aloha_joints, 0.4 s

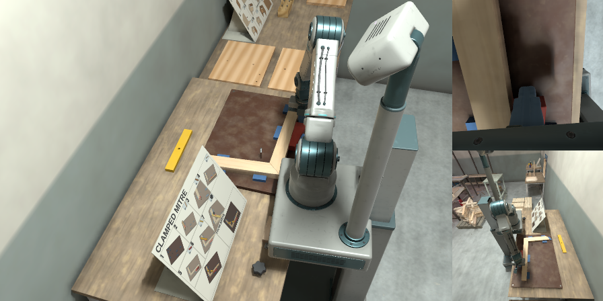R joints 89 48 8 112 -16 22 -152, 122 -462 38, 0 0 -100, -99 11 0, 0. Torso joints 614. Base. Camera 95 906 1346, 17 -65 -74, -98 -20 -5
[1.553, 0.831, 0.141, 1.951, -0.279, 0.377, -2.659, 0.00, 0.614, 0.000, 0.000, 0.000]

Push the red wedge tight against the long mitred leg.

[1.548, 0.820, 0.137, 1.982, -0.281, 0.358, -2.651, 0.00, 0.614, 0.000, 0.000, 0.000]
